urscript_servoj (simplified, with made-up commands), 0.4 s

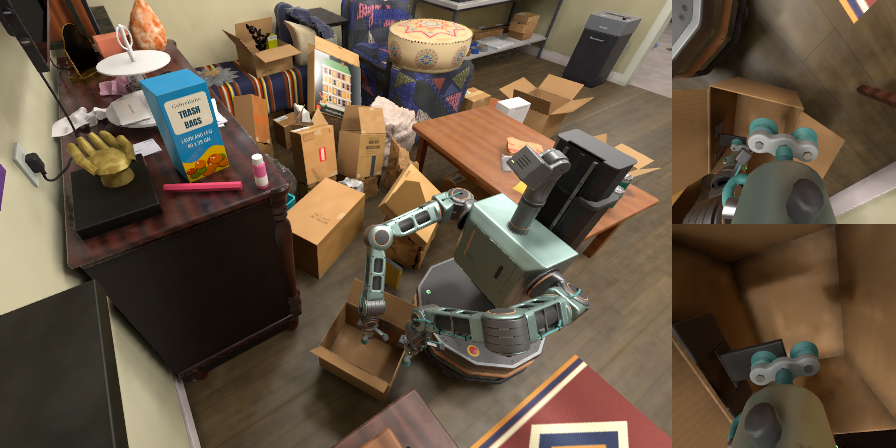R joints 86 5 46 76 48 -8 39, 518 -100 201, -5 -3 -100, 81 59 -5, 0. L joints 117 8 42 110 41 -12 -48, 471 100 381, 1 0 -100, 80 60 0, 40. Torso joints 189. Camera 919 449 1566, -29 -64 -71, -91 41 0
right: servoj([1.5053, 0.0835, 0.7969, 1.3268, 0.8330, -0.1466, 0.6757])
right: rq_move(255)
left: servoj([2.0397, 0.1391, 0.7293, 1.9146, 0.7143, -0.2061, -0.8377])
left: rq_move(0)
set_torso([0.189])

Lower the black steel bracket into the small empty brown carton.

right: servoj([1.2717, -0.0167, 0.7000, 1.0027, 0.7147, -0.1779, 0.5896])
left: servoj([2.0494, 0.1426, 0.7337, 1.9203, 0.7182, -0.2138, -0.8358])
set_torso([0.184])
